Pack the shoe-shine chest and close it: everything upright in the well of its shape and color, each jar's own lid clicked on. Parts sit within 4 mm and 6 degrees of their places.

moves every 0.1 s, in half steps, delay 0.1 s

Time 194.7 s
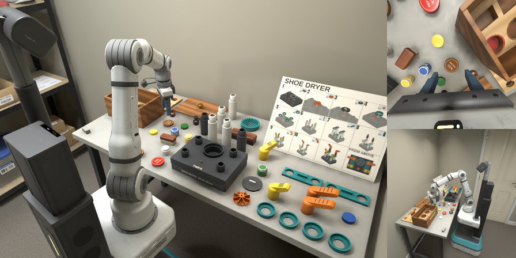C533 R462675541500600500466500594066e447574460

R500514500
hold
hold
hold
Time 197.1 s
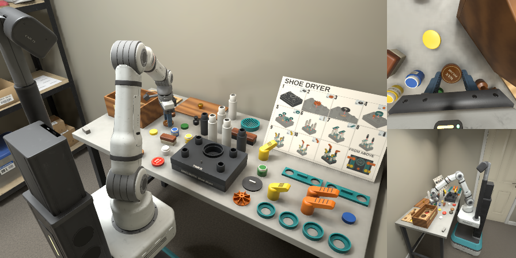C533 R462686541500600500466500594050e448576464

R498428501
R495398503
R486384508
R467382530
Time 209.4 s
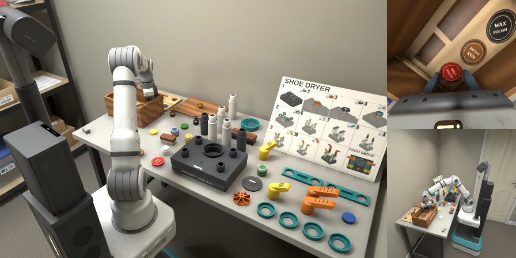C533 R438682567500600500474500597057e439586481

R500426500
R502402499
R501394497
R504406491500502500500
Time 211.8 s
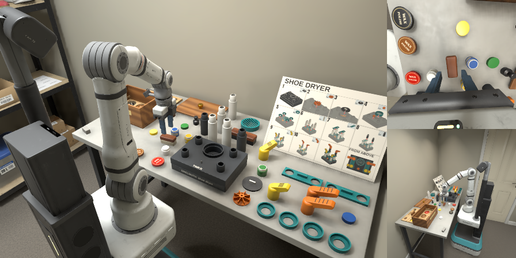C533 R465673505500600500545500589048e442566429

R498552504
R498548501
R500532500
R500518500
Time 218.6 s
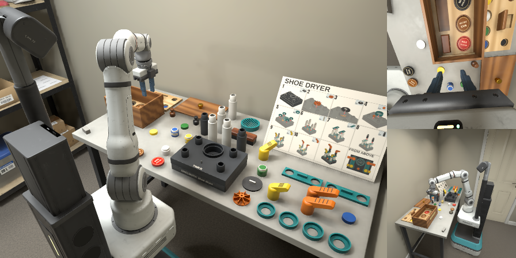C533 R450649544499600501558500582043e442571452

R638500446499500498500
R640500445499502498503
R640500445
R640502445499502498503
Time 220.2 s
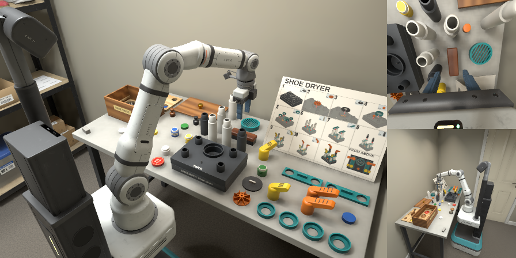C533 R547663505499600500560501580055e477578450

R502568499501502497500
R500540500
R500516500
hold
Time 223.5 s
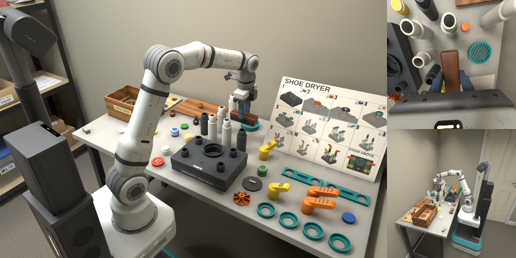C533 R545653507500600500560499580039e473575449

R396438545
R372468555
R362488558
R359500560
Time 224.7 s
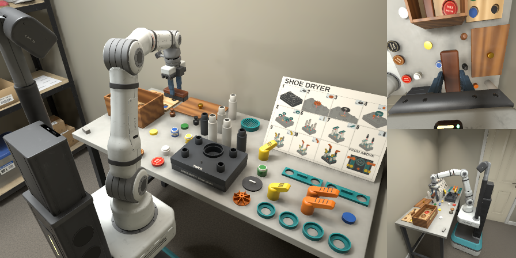C533 R468645540501600499559500581039e446571452

R358524563
R357524561
R357522561
R356518564501498502500
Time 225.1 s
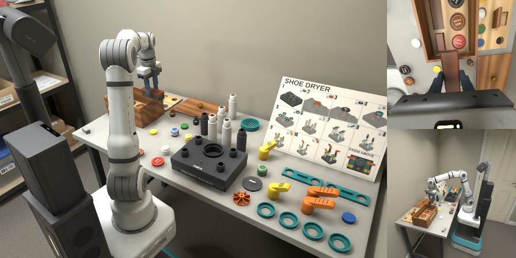C533 R440650552501600500558500581039e438574462

R360516562
R369514559
R385512549
R420508537
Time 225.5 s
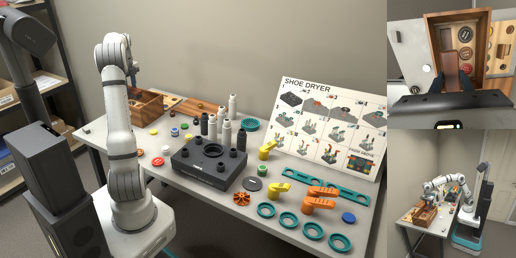C533 R413652564501600500557500582039e428582475

R456504520
R484500508
hold
hold
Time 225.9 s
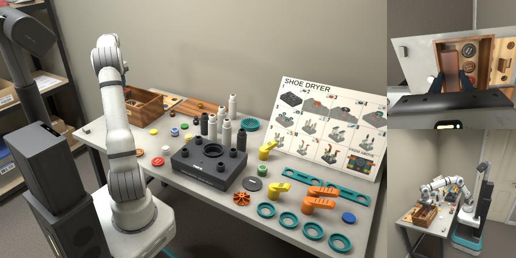C533 R404653568500600500558500582039e426584478

hold
R501524502
R499550503
R499580503
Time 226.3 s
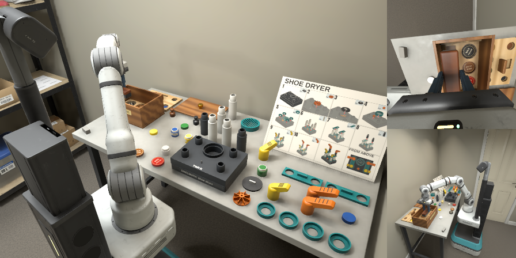C533 R404656568500600500557500582039e426585478

R501590502
R500586500
R500566500
R500544500
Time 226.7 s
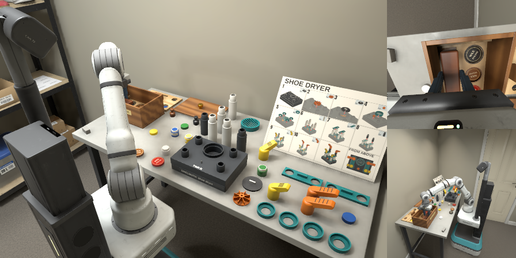C533 R404673568500600500557500582039e425587482

R500534500
R500532500
R500530500
R500520500
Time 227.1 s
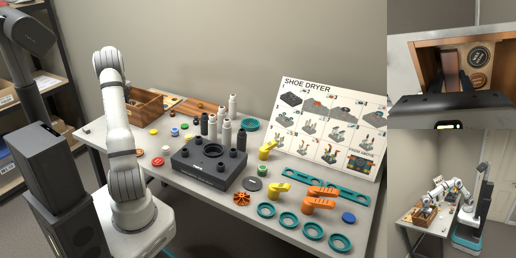C533 R404680568500600500557500582039e424589484

hold
hold
R500502500500498500510
R500502500500498500504
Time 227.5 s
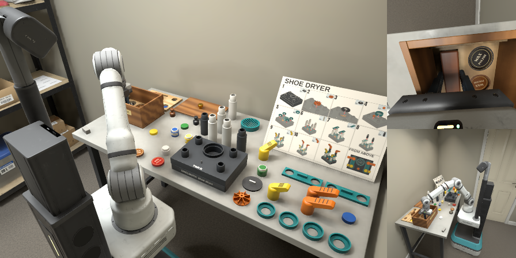C533 R404682568500600500557500582039e424589484

hold
R500500500
hold
hold
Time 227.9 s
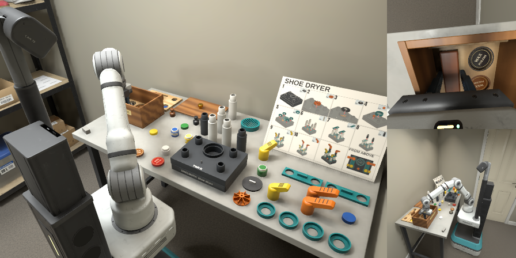C533 R404682568500600500557500582043e424589484

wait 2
R500490500
R500476500
R500444500
R502414499
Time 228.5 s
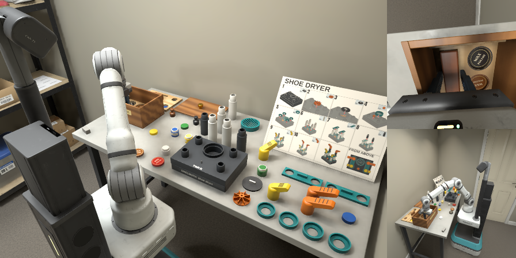C533 R404679568500600500557500582043e425588483

R501392497
R502390496500502500500
R511412487500504500500
R527442472500508500500
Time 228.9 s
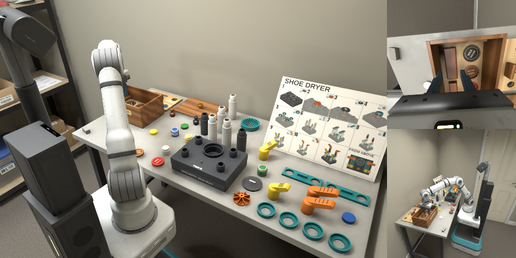C533 R405659568500600500557500582043e426584477

R553472442498514501500
R577490415498520501500
R595506395500524500500
R603516388500526500500
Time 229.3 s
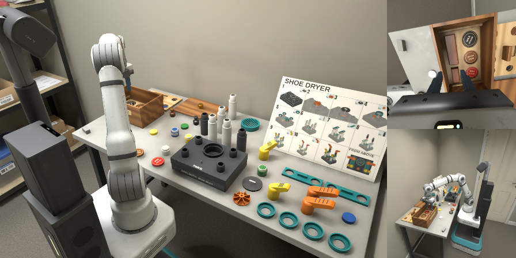C533 R416653555500600500566500575043e433575462

R604528387499528498500
R606536386499528498500
R604544387499528498500
R606548386500528500500
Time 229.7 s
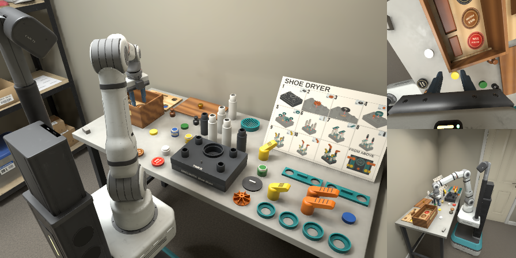C533 R437659532500600500579500561043e439568442

R604548387499528498500
R604544387499528498500
R598536396499526498500
R586528407499522498500
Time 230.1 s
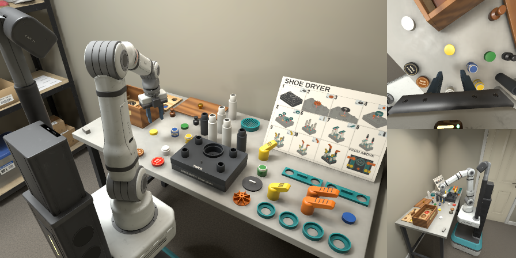C533 R458669510500600501589500545043e441566427

R560518437499514498500
R533510466499508498500
R514502489
R505500497
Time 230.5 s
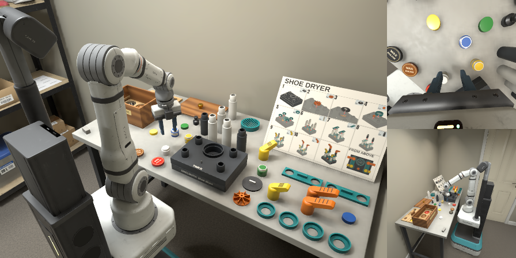C533 R468672498500600501593500536043e440565423

hold
hold
hold
hold
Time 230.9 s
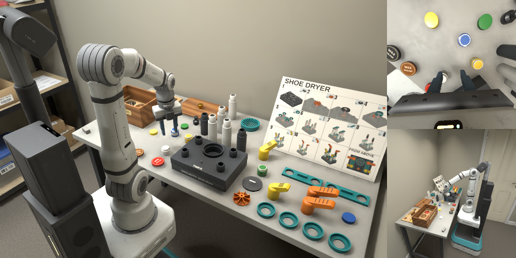C533 R468672498500600500593499536043e440565423

B497500506
B491500517
B484499533
R496498498 B477499550
B471499566
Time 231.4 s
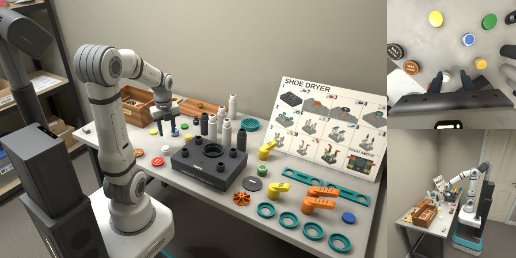C533 R463672496500600500592500540043e436565419

R497500499 B465498580
B461498594
R498500501 B458497604
B457497612
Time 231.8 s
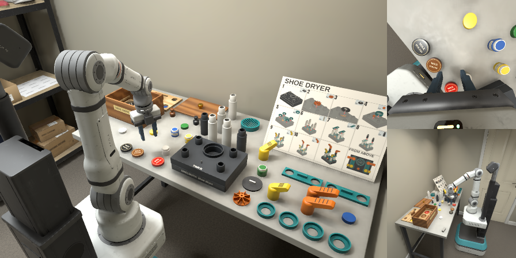C533 R441672488500600500585500553043e426565407

B457496620
R499500498 B457494621
B460495618
B461492611
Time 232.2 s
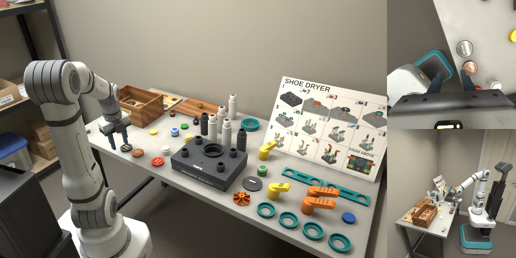C533 R412672474500600500571499571043e416565392

R505498497 B463492601
B470494586
B473490565
R508496498 B480491546
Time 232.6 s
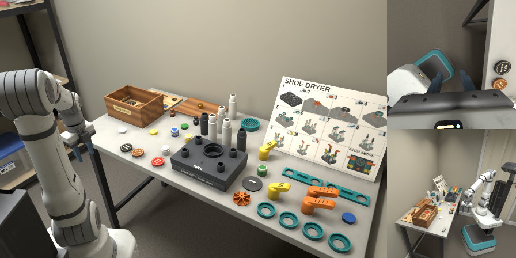C533 R387672457501600500553499585043e410566379

B487491529
R503500501 B494490510
R504500500 B502490507
B510490515
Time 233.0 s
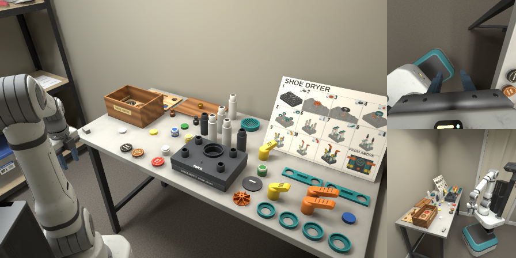C533 R380672452500600501547499589043e408565377

B518490529
B527491548
B535493570
R498500501 B543495590
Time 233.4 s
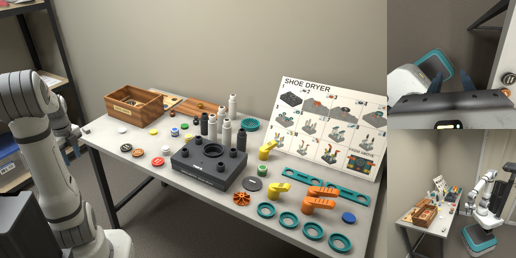C533 R379672460500600501545499589043e408565387

R497500499 B550498607
B555500620
R497502499 B559502629
B561505632
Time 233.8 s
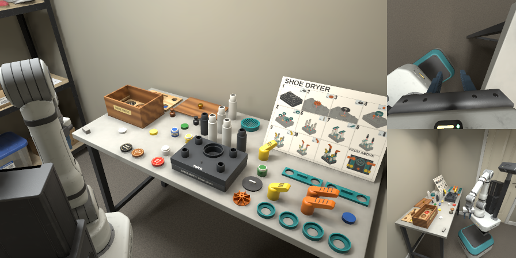C533 R362672473500600500531499595043e402565406

B563508632
B563509629
R502498499 B561512624
B559514612
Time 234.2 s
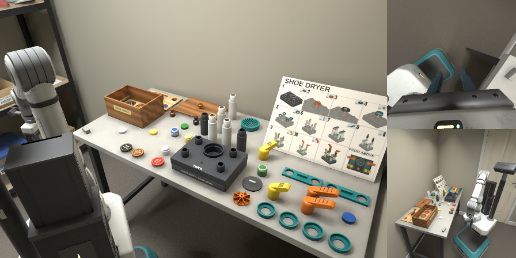C533 R337672482500600501507499600043e390565427

B551510595
R509496499 B544513574
B536515549
R501500502 B526514534
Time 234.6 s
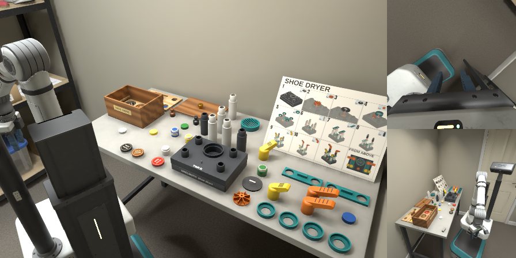C533 R310672483500600500482500598043e379566442

B518516515
R498502501 B508517502
R505498501
R503498498
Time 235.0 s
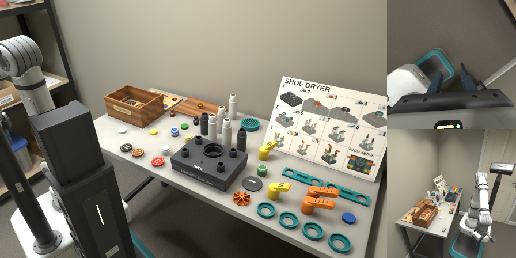C533 R304672484500600500476500597043e375565446

hold
hold
R500500500
hold
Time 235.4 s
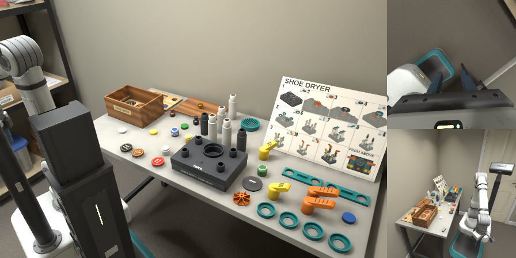C533 R304672485500600500477499597043e375565446

hold
R508500509 B500500500
R521500520500500500503
R550500551
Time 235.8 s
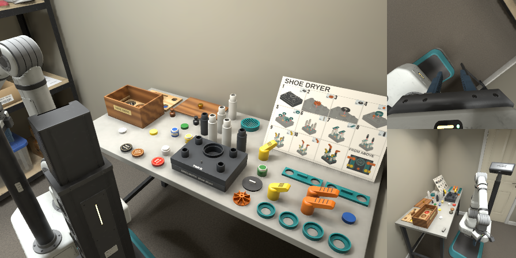C533 R305672488500600500477500597043e375565447

R581498575500502500507
R608498596
R617502604502502499504
R626500599502502499500
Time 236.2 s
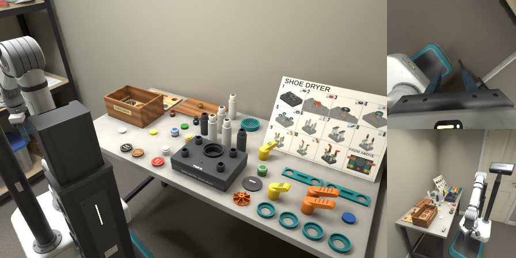C533 R324672504499600500478500598054e378566444

R629500588501502497503
R631502572501502497500
R630504556501502497504
R632504536
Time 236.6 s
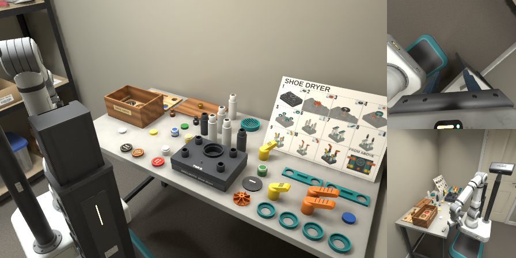C533 R350672518499600499480500598061e377566443

R634506519502502496504
R637510498
R638512481501502497500
R640514461
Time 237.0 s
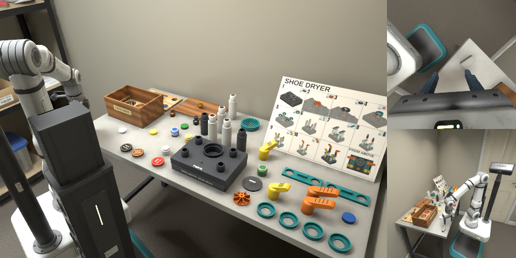C533 R376674519499600500481500598065e376566440

R641514447501502497500
R642512430501504497500
R641510421
R632510417498502497500
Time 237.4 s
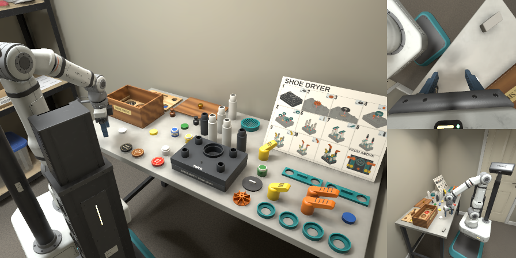C533 R404677507498600501483499599065e372566436

R616506422
R581504444
R546502467
R519502486
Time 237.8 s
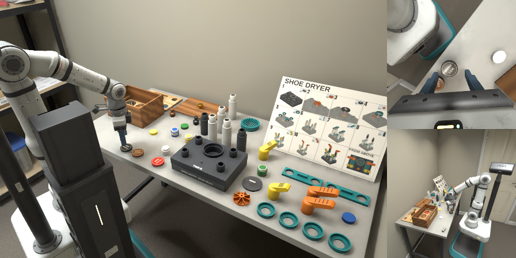C533 R421678495499600500483500599065e370566438

hold
hold
hold
R492522502
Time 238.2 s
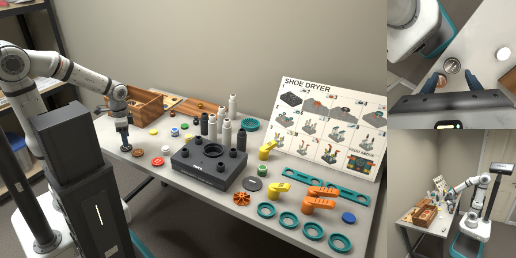C533 R422678494500600500483500599065e370566438

R488544503500502500500
R489550502
R496538500
R497524499
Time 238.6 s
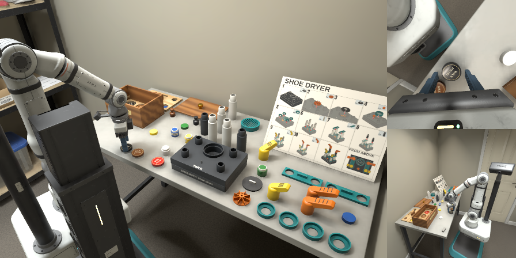C533 R420686495500600500484500599065e374566442

R500514500
R500506500
hold
hold
